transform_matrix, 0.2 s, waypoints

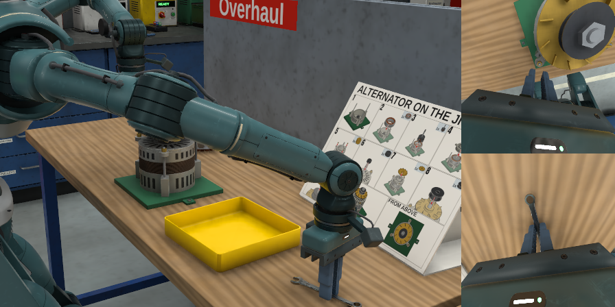R 454 -561 12, 0 1 -100, -94 -33 0, 9. L 334 94 164, -1 0 -100, -41 -91 0, 14. Base. Camera -105 -1289 547, 43 85 -31, 89 -45 1
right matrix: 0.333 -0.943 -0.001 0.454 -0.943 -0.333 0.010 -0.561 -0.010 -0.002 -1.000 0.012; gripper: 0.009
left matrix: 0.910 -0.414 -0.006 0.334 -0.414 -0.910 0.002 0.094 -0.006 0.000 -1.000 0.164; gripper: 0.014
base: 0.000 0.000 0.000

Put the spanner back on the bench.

right gripper: 0.000
left matrix: 0.911 -0.411 -0.005 0.334 -0.411 -0.911 0.004 0.094 -0.006 -0.001 -1.000 0.149
